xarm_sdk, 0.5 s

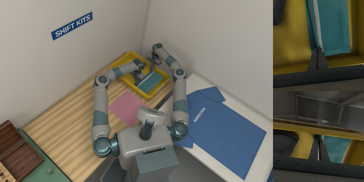R 779 -327 837, -10 6 -99, -81 -58 4, 5. L 658 -157 837, 2 -11 -99, -81 -58 5, 4. Base. Camera -389 299 2253, 55 -24 -80, -26 -96 11
right.set_servo_cartesian([779.2, -327.1, 836.9, 177.4, 5.8, -54.9])
right.set_gripper_position(35)
left.set_servo_cartesian([657.9, -156.8, 836.5, 177.1, -6.0, -54.3])
left.set_gripper_position(28)
base.move(0.0, 0.0, 0.0)

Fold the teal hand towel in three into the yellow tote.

right.set_servo_cartesian([785.8, -323.1, 839.4, 177.2, 6.1, -54.9])
right.set_gripper_position(225)
left.set_servo_cartesian([664.3, -152.7, 838.9, 177.3, -6.0, -54.4])
left.set_gripper_position(225)
base.move(-0.1, 0.1, 0.0)
